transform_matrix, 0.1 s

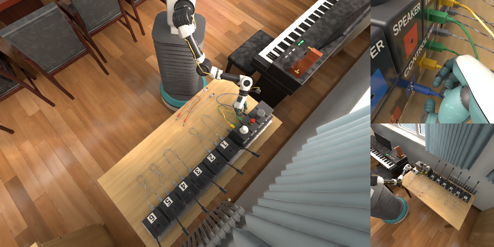R 499 -568 33, 41 -34 -85, -64 -77 0, 11, tips 18 29 106, 18 66 108, 7 43 74, -10 40 66, -22 39 60. Base. Camera 151 -1120 1199, -4 34 -94, 99 12 0
matrix: 0.655 -0.635 0.410 0.499 -0.538 -0.772 -0.338 -0.568 0.531 0.001 -0.847 0.033; gripper: 0.011; thumb: 0.018 0.029 0.106; index: 0.018 0.066 0.108; middle: 0.007 0.043 0.074; ring: -0.010 0.040 0.066; little: -0.022 0.039 0.060
base: 0.000 0.000 0.000

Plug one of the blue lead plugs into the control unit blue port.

matrix: 0.655 -0.636 0.409 0.499 -0.538 -0.772 -0.338 -0.569 0.530 0.001 -0.848 0.032; gripper: 0.009; thumb: 0.018 0.031 0.106; index: 0.018 0.063 0.107; ring: -0.010 0.040 0.065; little: -0.022 0.040 0.059
